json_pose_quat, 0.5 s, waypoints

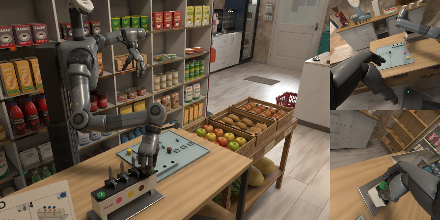R 354 -654 996, 0 -1 -100, -51 -86 1, 29, tips 16 24 124, 26 69 125, 6 70 125, -13 40 66. L 320 -35 1219, -37 -12 -92, -69 69 19, 96, tips 17 13 122, 29 -106 123, 6 -107 125, -18 -107 121. Base. Camera 262 -1512 1616, 16 90 -40, 99 -17 0
{"right": {"position": [0.354, -0.654, 0.996], "rotation": [0.005, 0.964, -0.266, -0.001], "gripper": 0.029, "thumb": [0.016, 0.024, 0.124], "index": [0.026, 0.069, 0.125], "middle": [0.006, 0.070, 0.125], "ring": [-0.013, 0.040, 0.066]}, "left": {"position": [0.320, -0.035, 1.219], "rotation": [0.194, 0.390, -0.900, -0.020], "gripper": 0.096, "thumb": [0.017, 0.013, 0.122], "index": [0.029, -0.106, 0.123], "middle": [0.006, -0.107, 0.125], "ring": [-0.018, -0.107, 0.121]}, "base": [0.000, 0.000, 0.000]}

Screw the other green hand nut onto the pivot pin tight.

{"right": {"rotation": [0.003, 0.999, 0.045, -0.002], "gripper": 0.028, "thumb": [0.017, 0.024, 0.124], "index": [0.025, 0.070, 0.124], "middle": [0.006, 0.070, 0.124]}}
